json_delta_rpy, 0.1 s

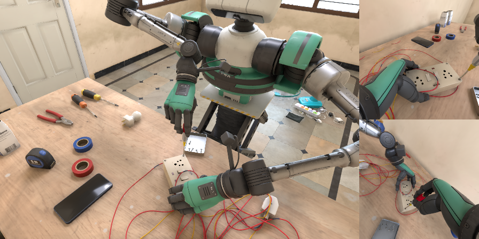R 421 30 149, 10 10 -99, 93 33 13, 0, tips 23 40 122, 25 57 126, 4 49 122, -10 41 57, -19 34 62. L 508 103 28, -27 -50 -83, -87 49 -1, 70, tips 15 -4 125, 22 -88 126, 4 -89 125, -12 -90 121, -28 -85 109. Camera 804 295 562, -62 -47 -63, -61 79 1

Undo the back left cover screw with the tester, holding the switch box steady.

{"right": {"position": {"x": -0.2, "y": -0.1, "z": -0.5}, "rotation": {"roll": 0.1, "pitch": 0.0, "yaw": 8.7}}, "left": {"position": {"x": 0.0, "y": -0.1, "z": 0.0}, "grip": 0.57}}
